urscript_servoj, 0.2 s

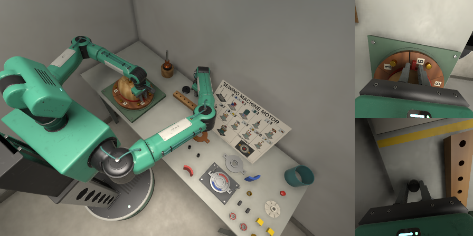R joints 85 23 -103 56 -85 75 -47, 760 -215 15, 0 0 -100, -98 18 0, 30. L joints 82 25 -92 112 81 -88 -13, 481 32 77, 0 1 -100, -99 17 0, 22. Torso joints 576. Base. Camera 53 -482 1015, 41 24 -88, 57 -82 4
servoj([1.4875, 0.4058, -1.7979, 0.9758, -1.4914, 1.3140, -0.8235]) # right
rq_move(185) # right
servoj([1.4344, 0.4308, -1.6034, 1.9475, 1.4171, -1.5398, -0.2210]) # left
rq_move(204) # left
set_torso([0.576])
set_base([0.000, 0.000, 0.0000])

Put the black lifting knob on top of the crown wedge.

servoj([1.5089, 0.4264, -1.7921, 1.0216, -1.4905, 1.3243, -0.8178]) # right
rq_move(255) # right
servoj([1.4968, 0.4345, -1.5425, 1.9579, 1.5027, -1.6003, -0.2214]) # left
set_base([0.000, 0.000, 0.0003])
